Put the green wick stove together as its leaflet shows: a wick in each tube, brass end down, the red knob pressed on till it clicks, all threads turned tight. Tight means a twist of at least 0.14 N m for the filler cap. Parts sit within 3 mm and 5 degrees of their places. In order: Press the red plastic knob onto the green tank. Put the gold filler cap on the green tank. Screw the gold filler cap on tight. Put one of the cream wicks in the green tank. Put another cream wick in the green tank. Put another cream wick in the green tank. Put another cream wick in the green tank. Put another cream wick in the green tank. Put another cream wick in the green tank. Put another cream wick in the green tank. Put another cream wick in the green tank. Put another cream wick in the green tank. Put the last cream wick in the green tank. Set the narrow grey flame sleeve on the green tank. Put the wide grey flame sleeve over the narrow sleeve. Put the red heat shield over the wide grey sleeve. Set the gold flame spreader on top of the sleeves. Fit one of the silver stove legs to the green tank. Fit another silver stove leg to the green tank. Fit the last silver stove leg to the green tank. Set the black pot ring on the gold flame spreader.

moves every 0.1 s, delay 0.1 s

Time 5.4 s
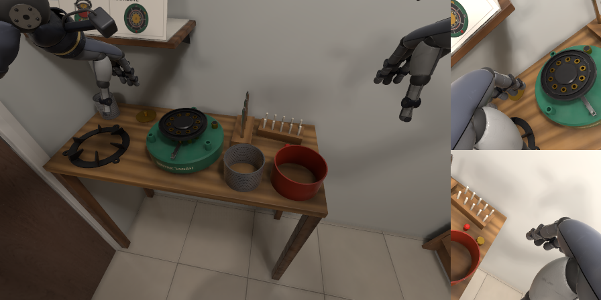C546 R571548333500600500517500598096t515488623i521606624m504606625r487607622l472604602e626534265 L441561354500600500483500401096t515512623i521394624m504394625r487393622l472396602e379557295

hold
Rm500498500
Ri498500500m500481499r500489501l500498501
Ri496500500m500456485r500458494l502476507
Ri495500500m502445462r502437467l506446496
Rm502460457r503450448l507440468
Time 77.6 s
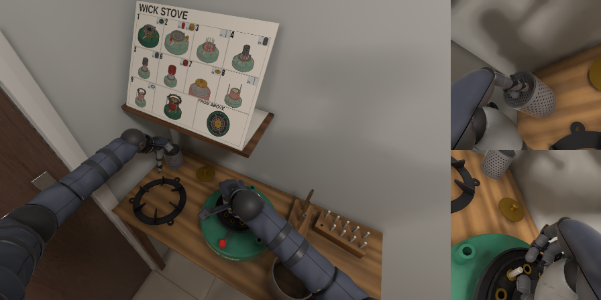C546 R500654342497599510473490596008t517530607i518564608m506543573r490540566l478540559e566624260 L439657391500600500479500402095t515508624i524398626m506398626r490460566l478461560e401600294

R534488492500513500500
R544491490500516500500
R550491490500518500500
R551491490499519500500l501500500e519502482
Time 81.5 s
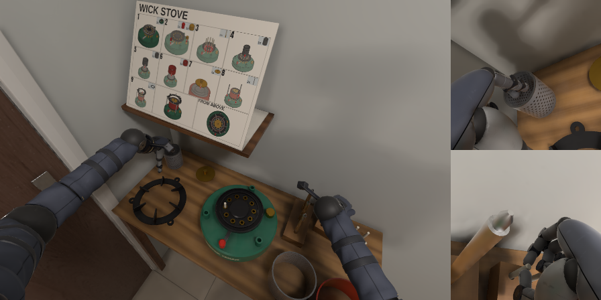C546 R590675342508600506582490557000t517536607i519556608m506543574r490540566l478539559e581626245 L439657391500600500479500402095t515508624i524398626m506398626r490460566l478461560e401600294

R500499500t501499498i500500498m500500498r500500498l501500499
R500494500m500500497r500500497l501500497
R500485500t500503500i500498500m500500497
R500474500m500500497r500501498
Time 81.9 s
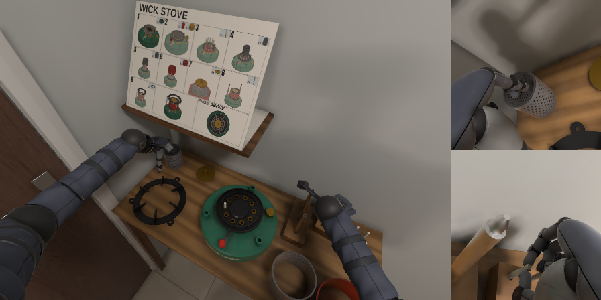C546 R590672342508600506582490557000t518535605i519556607m506543572r490540563l479539557e582626245 L439657391500600500479500402095t515508624i524398626m506398626r490460566l478461560e401600294

R500467500500499500500m500500497r500501498l500501498
R497462499500494500500i500498499
R494461497500488500500i500497499
R488461494500483500500e520493494
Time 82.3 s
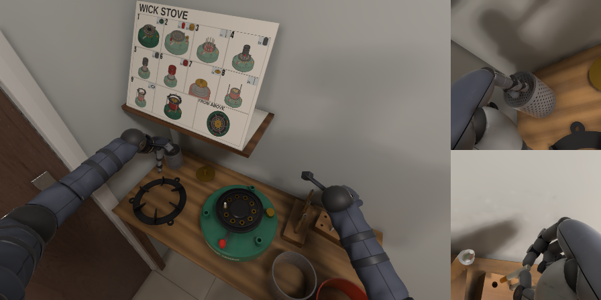C546 R589657342508599507576490564000t517536606i519555608m507543569r491541561l479540555e586624244 L439657391500600500479500402095t515508624i524398626m506398626r490460566l478461560e401600294

R483462492499481500500e520492494
R477464490499481500500e516493496
R473466490500481500500
R469470491500481500500
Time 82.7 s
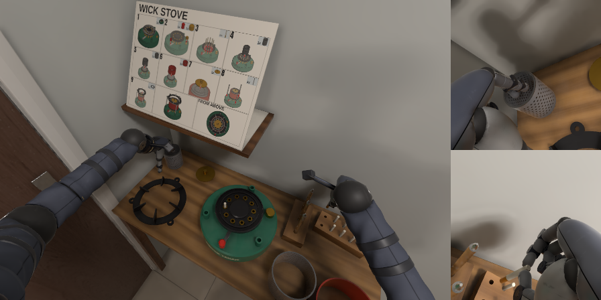C546 R580641338506599508556490582000t517536606i519555608m507543569r491541561l479540555e593621242 L439657391500600500479500402095t515508624i524398626m506398626r490460566l478461560e401600294

R466473492500481501500
R463478493500481501500
R461482494500481500500
R459488495499481500500
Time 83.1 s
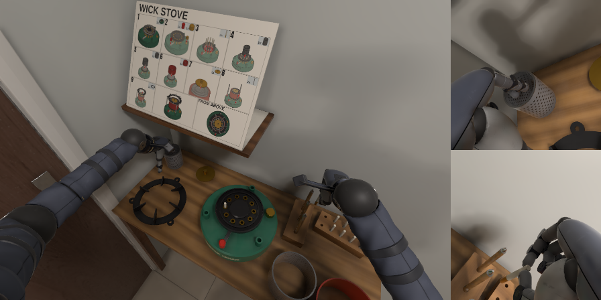C546 R564631335504599510531489595000t517536606i519555608m507543569r491541561l479540555e593621245 L439657391500600500479500402095t515508624i524398626m506398626r490460566l478461560e401600294

R457493497499481501500
R456497499500481501500
R456500499500480501500
R456504500500480500500e493500512
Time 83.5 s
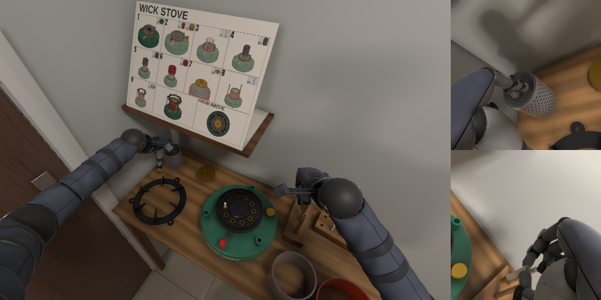C546 R543630334500600510499490600000t517536606i519555608m507543569r491541561l479540555e590621249 L439657391500600500479500402095t515508624i524398626m506398626r490460566l478461560e401600294

R457506501500481500500e492500512
R457508502500481501500e490500512
R457510502500481501500
R457511502500481501500
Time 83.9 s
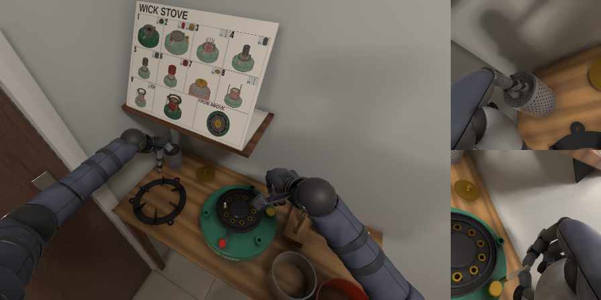C546 R527633334498600509474491596000t517536606i519555608m507543569r491541561l479540555e586621254 L439657391500600500479500402095t515508624i524398626m506398626r490460566l478461560e401600294

R458512502500481501500
R458513502500481500500
R459514502501481500500
R463516501500482501500
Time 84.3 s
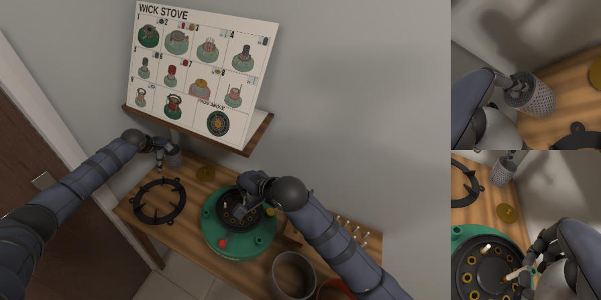C546 R509639335496600508448491585000t517536606i519555608m507543569r491541561l479540555e580621260 L439657391500600500479500402095t515508624i524398626m506398626r490460566l478461560e401600294

R469518501500484501500
R481517500500490501500
R492514500500495501500
R498508500
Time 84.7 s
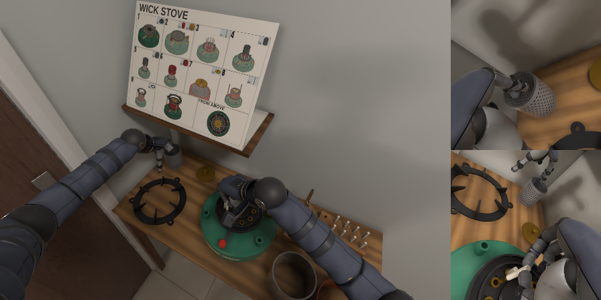C546 R500646335494600507435491576000t517536606i519555608m507543569r491541561l479540555e577620263 L439657391500600500479500402095t515508624i524398626m506398626r490460566l478461560e401600294

R500502500501499500500
hold
hold
R501501499
R501502498
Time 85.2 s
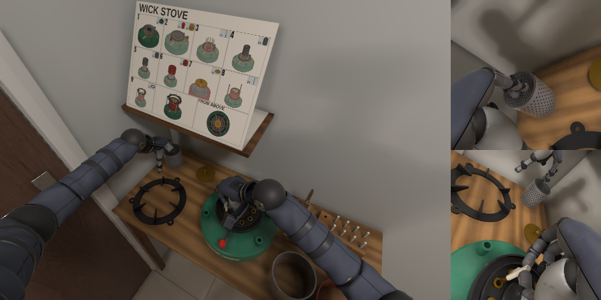C546 R499646335494600508434490575000t517536606i519555608m507543569r491541561l479540555e577620262 L439657391500600500479500402095t515508624i524398626m506398626r490460566l478461560e401600294

R501502498
hold
hold
Rt501503499
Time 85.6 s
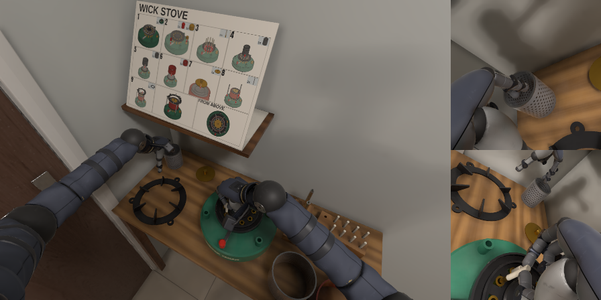C546 R500647335494600508434490575000t517536606i519555608m507543569r491541561l479540555e577621262 L439657391500600500479500402095t515508624i524398626m506398626r490460566l478461560e401600294

hold
R500503500
R499505500
R499504499
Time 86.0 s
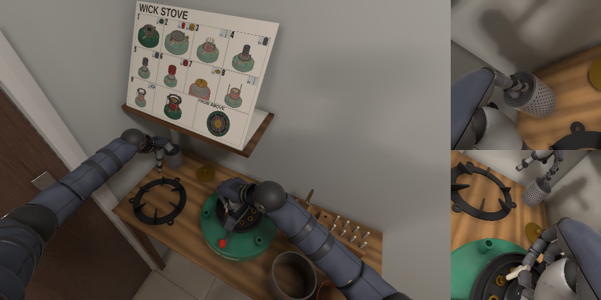C546 R499648335494600508434490575000t518536607i519555608m507543569r491541561l479540555e577621262 L439657391500600500479500402095t515508624i524398626m506398626r490460566l478461560e401600294

hold
hold
hold
R501512501
R501523501
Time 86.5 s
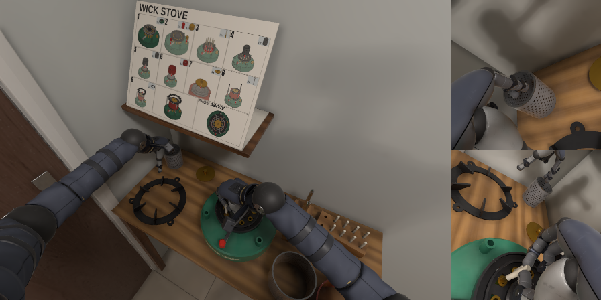C546 R499649335493599508434490575000t518536607i519555608m507543569r491541561l479540555e577621261 L439657391500600500479500402095t515508624i524398626m506398626r490460566l478461560e401600294

R500527500
R500522500
R500514500
hold
